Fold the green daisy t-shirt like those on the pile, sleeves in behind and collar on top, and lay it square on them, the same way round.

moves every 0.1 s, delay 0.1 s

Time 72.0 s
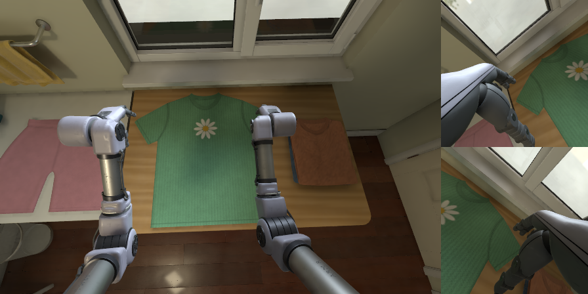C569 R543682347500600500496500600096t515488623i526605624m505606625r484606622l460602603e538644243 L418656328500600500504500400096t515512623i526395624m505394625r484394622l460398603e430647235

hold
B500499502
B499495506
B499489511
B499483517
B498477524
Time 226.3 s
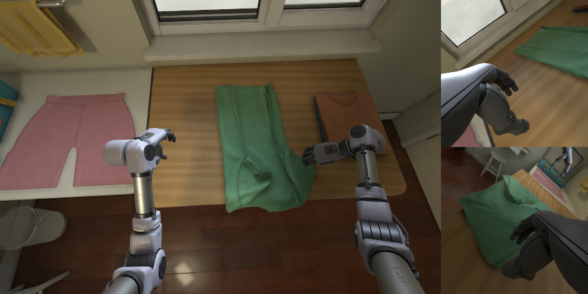C569 R600700310500600500400500495049t515515625i523579626m505579625r486579622l465580609e599636241 L449676317516599495474500403059t515490624i524416626m505416625r486416622l464416610e449652222

R503512496
R503512497499499500500
R502507498
R500502500
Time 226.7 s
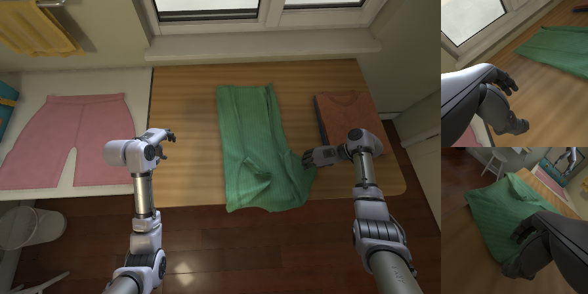C569 R601706308500600500400500495049t515515625i523579626m505579625r486579622l465580609e598636242 L449676317516599495474500403059t515490624i524416626m505416625r486416622l464416610e449652222

hold
R500500500
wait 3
R501500500
hold
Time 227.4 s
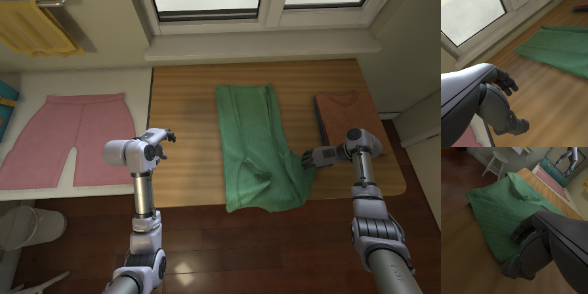C569 R601707308500600499400500494049t515515625i523579626m505579625r486579622l465580609e598636242 L449676317516599495474500403059t515490624i524416626m505416625r486416622l464416610e449652222

hold
hold
R500502500
R500504500
R500505500
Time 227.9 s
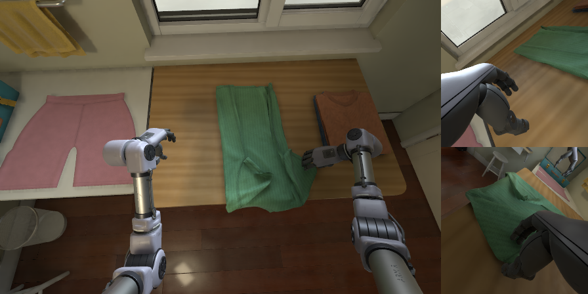C569 R602707308500600499400500494049t515515625i523579626m505579625r486579622l465580609e598636242 L449676317516599495474500403059t515490624i524416626m505416625r486416622l464416610e449652222

R500504501
R500503501
R499503500
R499503499
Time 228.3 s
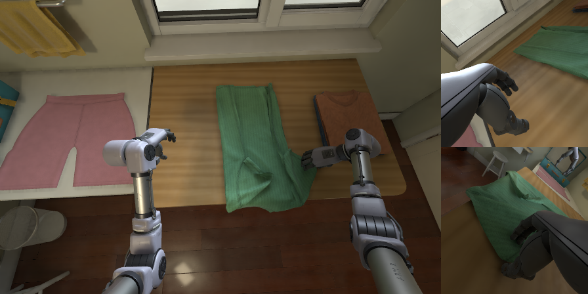C569 R602709308500600499400500494049t515515625i523579626m505579625r486579622l465580609e597636244 L449676317516599495474500403059t515490624i524416626m505416625r486416622l464416610e449652222

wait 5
Rt500501500i500499500r500497500l501497500
Rt501507499i500496500m500499500r501494500l501494500
Rt500501500i500499500r500499500l500499500
Rt500504499i500497500m500499500r500498500l500499500
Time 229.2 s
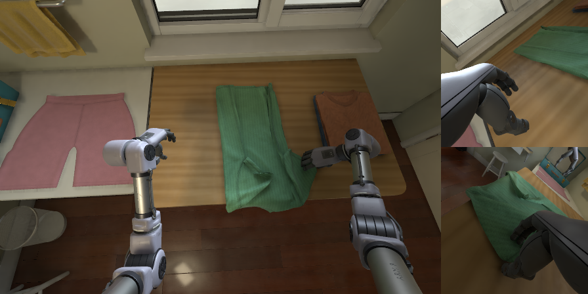C569 R602709308499600499400499494047t515517625i523578625m505578625r487577622l466577610e597636244 L449676317516599495474500403059t515490624i524416626m505416625r486416622l464416610e449652222

Rt500512498i499493499m500496500r500496500l501497500
Rt500501500i500497500m500498500r500498500l500498500
Rt500503500i500497500r500498500l501497500
Rt501510498i499493499m500496500r500497500l501496500
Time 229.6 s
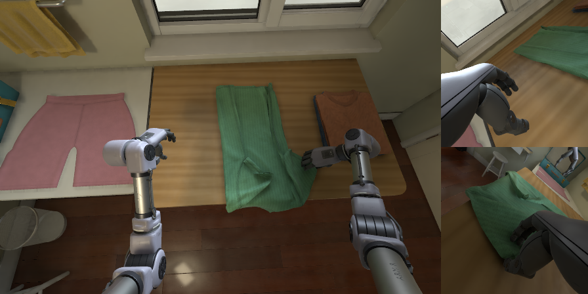C569 R601709308499600499400499494034t515525623i523574625m505575625r487573622l466574610e597636244 L449676317516599495474500403059t515490624i524416626m505416625r486416622l464416610e449652222

Rt502523494i499488498m500493499
Rt502526491i499485496m500492498r500497500
Rt502522492i499486497m500492498r500496500l501496500
R501502500t501508498i499492499r500495500l501495500
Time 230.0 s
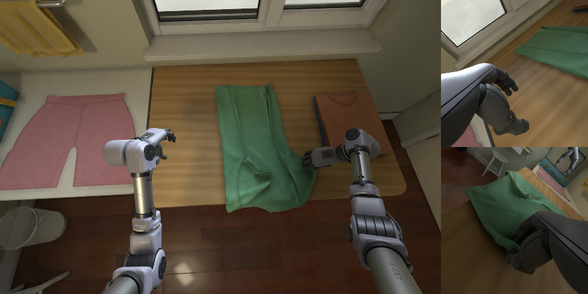C569 R601709308499600500400499494009t517542619i522564623m505569624r487570622l467570610e597636244 L449676317516599495474500403059t515490624i524416626m505416625r486416622l464416610e450652222

Rt500498502i500497500m500497501r500495500l501495500
R500502500t499495503i500498500r500495500l501495500
Rt499493503i500499500r500496500
R500502499t499492503i500501501m500500501r500497500l501497500
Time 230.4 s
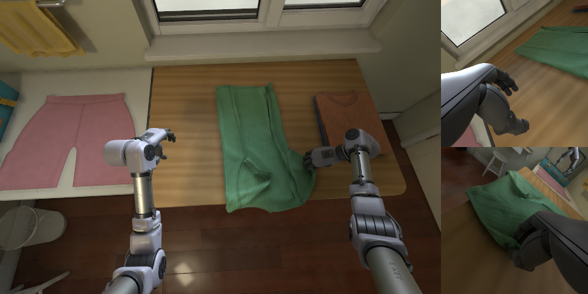C569 R602709308500600499400500494003t516545619i522561623m505565623r488564622l468565610e596636244 L449676317516599495474500403059t515490624i524416626m505416625r486416622l464416610e449652222

Rt500493502l500499500
Rt500492502i500503501m500502501r500501500l500502500
Rt499492503i500503502m500500502r500503500l499503500
Rt500498501i500503501m500502501r500499500l500499500
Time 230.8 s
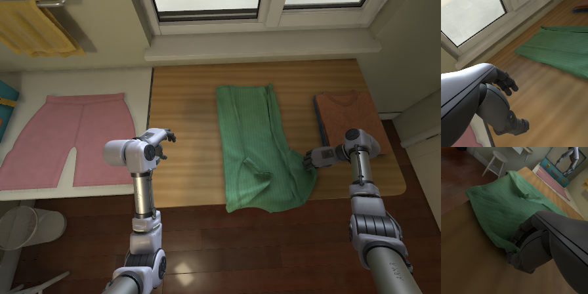C569 R602709308500600500400500494012t516536622i522561624m505564624r488562622l469563610e596636244 L449676317516599495474500403059t515490624i524416626m505416625r486416622l464416610e449652222

Rt500506499i500500501m500500501
Rt501511497i500498500m500498500r500496500l501497500
R500502499t501515495i500495498m500496499
Rt502517493i499492497m500495498l500499500
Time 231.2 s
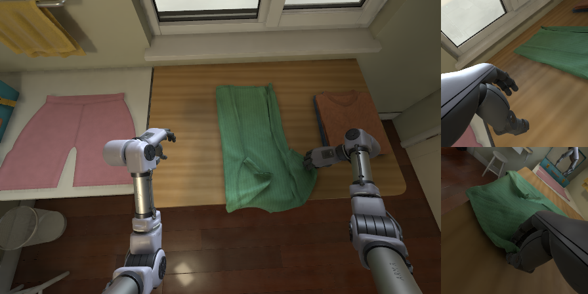C569 R602709308499600500400499494010t516538623i522561624m505564624r488561622l469562610e597636244 L449676317516599495474500403059t515490624i524416626m505416625r486416622l464416610e449652222

Rt503521490i499488496m500494498l500499500
Rt503521489i499488495m500494498
R500502499t503521489i499487495r500499500l500499500
Rt503522489i499486495m500494498l500499500
Rm500493498l500499500
Ri499485495r500498500l500498500
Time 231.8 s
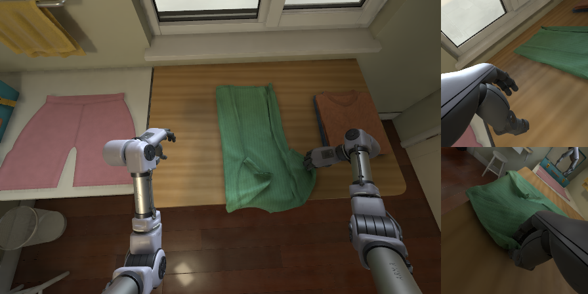C569 R602709308500600500400500494000t516545621i522560624m505561624r488559622l469560610e597636244 L449676317516599495474500403059t515490624i524416626m505416625r486416622l464416610e449652222

Rt503522488
Rt503523488m500492497
Ri499484494l500499500
Rr500499500
Rl500499500
Rm500492497
hold
Rt504524487
hold
R499498499500500500500r500499500
R498494499
R496488499501501501500l500499500
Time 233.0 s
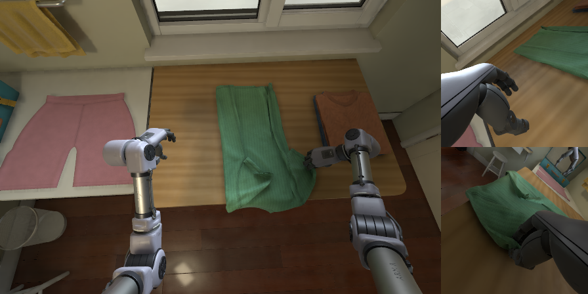C569 R601709308500600499400499494000t515545621i522559624m505560624r488556622l470557610e597636243 L449676317516599495474500403059t515490624i524416626m505416625r486416622l464416610e449652222

R493482499501501502500i499483493m500491497
R492478498500500502500
R490477498500500502500
R488479498500500503500
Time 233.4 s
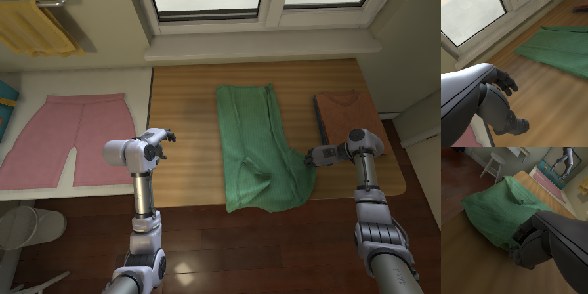C569 R599702308498600500400498494000t515545621i522559624m505560624r488555622l470556610e600636239 L449676317516599495474500403059t515490624i524416626m505416625r486416622l464416610e449652222

R487480498
R486480498499500503500
R485480498499500503500
R484479497500500504500
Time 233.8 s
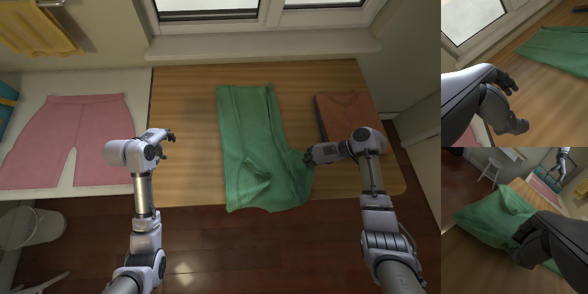C569 R593693307495600500400495495000t515545621i522559624m505560625r489555622l470556610e602636234 L449676317516599495474500403059t515490624i524416626m505416625r486416622l464416610e449652222

R483479496500500503500
R482481496500500503500
R480483497500500503500
R479485497500500503500
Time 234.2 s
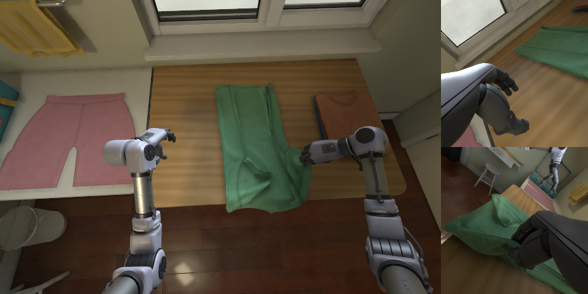C569 R586684305491600500401491494000t515545621i522559624m505560625r488555622l470556610e604636231 L449676317516599495474500403059t515490624i524416626m505416625r486416622l464416610e449652222

R478487496499500503500
R478491496
R478495496
R478498496500500501500
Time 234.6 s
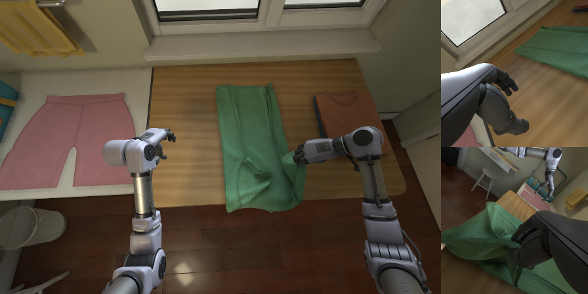C569 R577679304487599499401487495000t515545621i522559624m505560625r489555622l470556610e603638229 L449676317516599495474500403059t515490624i524416626m505416625r486416622l464416610e449652222

R478501496
R476502495
R475502495
R474503495
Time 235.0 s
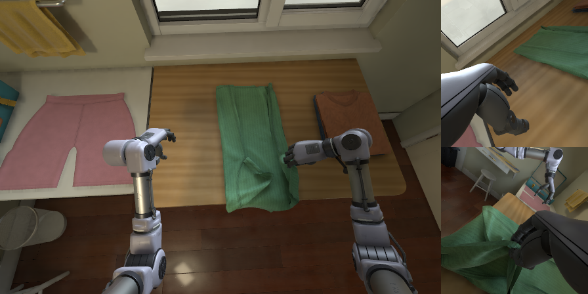C569 R569679302487599499401487495000t515545621i522559624m505560625r488555622l470556610e597642227 L449676317516599495474500403059t515490624i524416626m505416625r486416622l464416610e450652222

R475504496
R474504495
R474505495
R476506495
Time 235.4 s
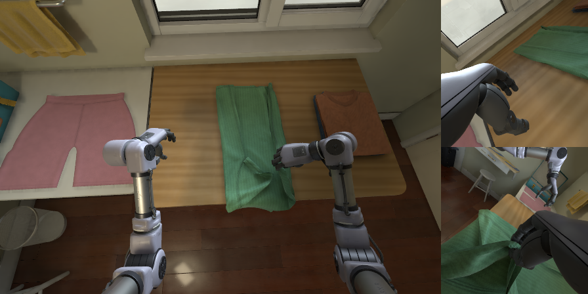C569 R557680300487599499401487495000t515545621i522559624m505560625r489555622l470556610e587647225 L449676317516599495474500403059t515490624i524416626m505416625r486416622l464416610e450652222

R477506496
R478507496
R478508496
R479511496500500499500
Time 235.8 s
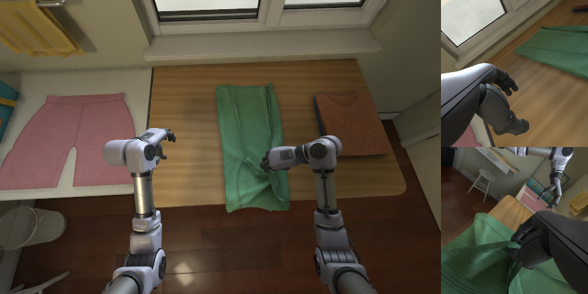C569 R547683298486599499401486495000t515545621i522559624m505560625r489555622l470556610e576650224 L449676317516599495474500403059t515490624i524416626m505416625r486416622l464416610e450652222

R479513496500499499500
R480515497500499499500
R481517497500499499500
R481518496500499498500
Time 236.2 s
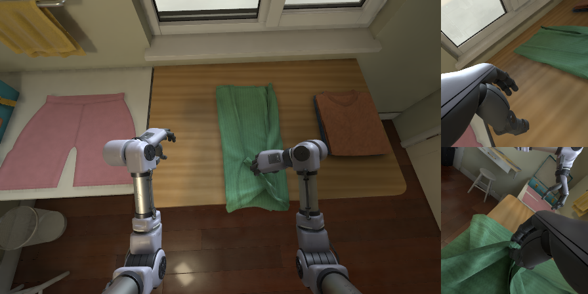C569 R538688296487599499401487494000t515545621i522559624m505560625r489555622l470556610e564652223 L449676317516599495474500403059t515490624i524416626m505416625r486416622l464416610e450652222

R481519496500498498500
R483518497
R488514499501499499500
R493509499
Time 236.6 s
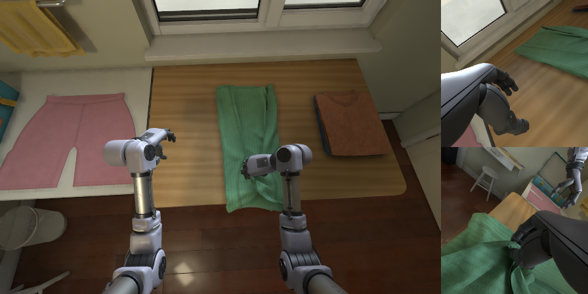C569 R531696295489599499401489492000t515545621i522559624m505560625r489555622l470556610e553653222 L449676317516599495474500403059t515490624i524416626m505416625r486416622l464416610e450652222

hold
R499501500
hold
hold
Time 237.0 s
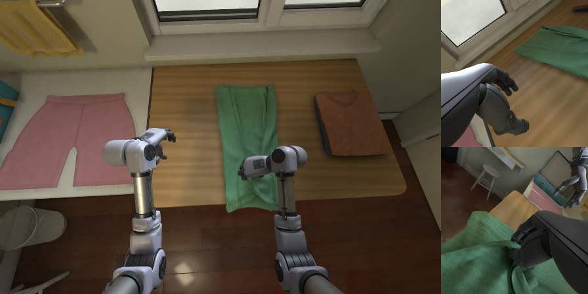C569 R529698295490600500401490491000t515545621i522559624m505560625r489555622l470556610e551653221 L449676317516599495474500403059t515490624i524416626m505416625r486416622l464416610e450652222

hold
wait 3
R499505500
R497509499
R497511499
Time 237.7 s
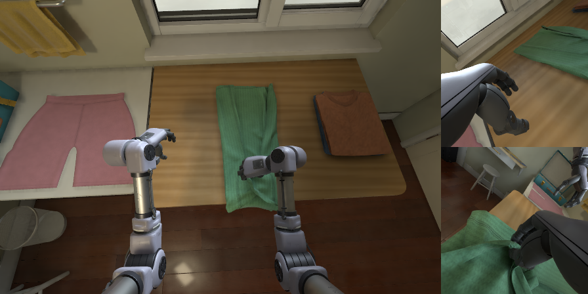C569 R529699295490600500401490491000t515545621i522559624m505560625r489555622l470556610e550653221 L449676317516599495474500403059t515490624i524416626m505416625r486416622l464416610e449652222

R497510500i499483494
R497506500t503516493i499487496m500494498r500501500l500501500
R496502500t501501500i500495499m500498500r500504500l499504500
R496501500t500487503i500505501m500504501r499508500l498508500
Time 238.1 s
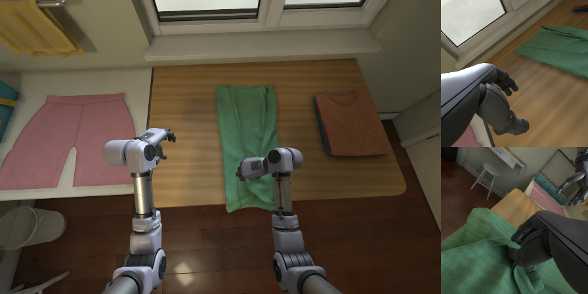C569 R527703295490599500401490491000t515544622i521559625m505559625r488556622l470557610e549653221 L449676317516599495474500403059t515490624i524416626m505416625r486416622l464416610e449652222

R495501500t500489503i500501501m500500501r500504500l499504500
R493499500t500486502i500505500m500504500r500505500l499505500
R492498500t500495501i500501500m500500499r500500499l500500499
R494497499t500496500i500504500m500504500r500504500l499503500
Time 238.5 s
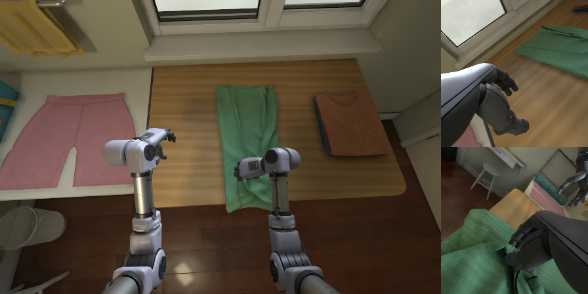C569 R525703295490599500401490491013t515533624i522561626m505561626r488562622l469563610e547652221 L449676317516599495474500403059t515490624i524416626m505416625r486416622l464416610e449652222

R495495500t500495500i501506500m500506500r499506500l499506500
R496491500t500492500i501509500m500509501r499509500l498509500
R499485500t500489500i501511500m500511500r499510500l498510500
R506478501r499508500l498508500
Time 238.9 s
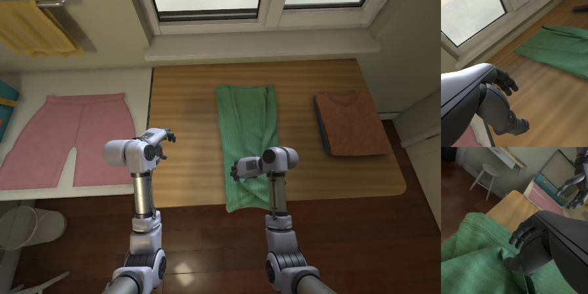C569 R523700294490599500401490491030t515525625i522569626m505569626r487569622l467570609e545652221 L449676317516599495474500403059t515490624i524416626m505416625r486416622l464416610e450652222

R513473504500501500500
R523469508500504500500
R532467511499508500500
R540468514499511500500
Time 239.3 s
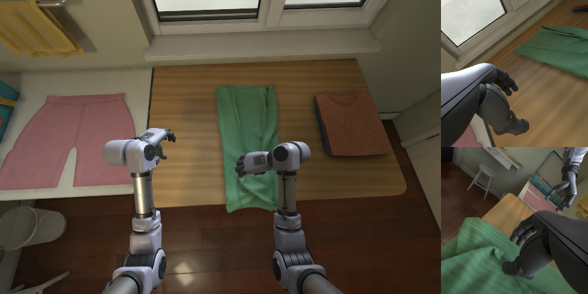C569 R530688297490600500401490495043t515518625i523576626m505576625r487576622l466577609e549652222 L449676317516599495474500403059t515490624i524416626m505416625r486416622l464416610e450652222

R545473517500513500500
R548481521500515500500
R550488525500516501500
R550493528500517501500
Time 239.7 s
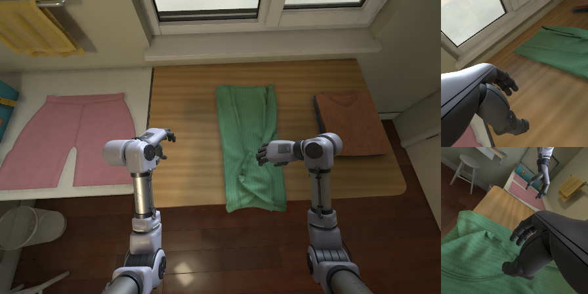C569 R549678305491600502402491515043t515518625i523576626m505576625r487576622l466577609e573651225 L449676317516599495474500403059t515490624i524416626m505416625r486416622l464416610e449652222

R548496527500517500500
R541498525500515500500
R531500521501512500500
R517501512501507500500
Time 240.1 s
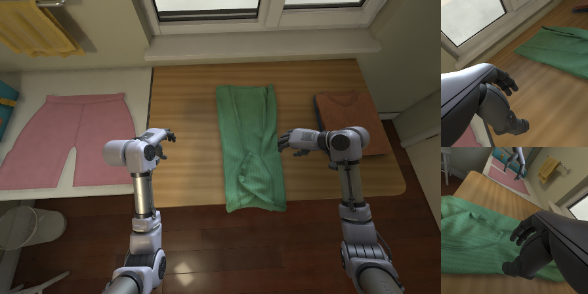C569 R567676316491599503408490537043t515518625i523576626m505576625r487576622l466577609e592644228 L449676317516599495474500403059t515490624i524416626m505416625r486416622l464416610e449652222

hold
R500500500
hold
hold
hold
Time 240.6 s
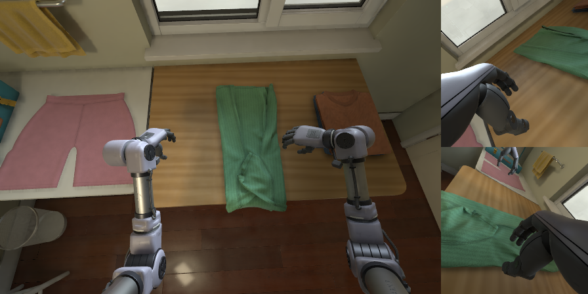C569 R570676318491599504409490540043t515518625i523576626m505576625r487576622l466577609e595642229 L449676317516599495474500403059t515490624i524416626m505416625r486416622l464416610e449652222

hold
R499500500
hold
R499500500
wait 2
B503499500
B510498500
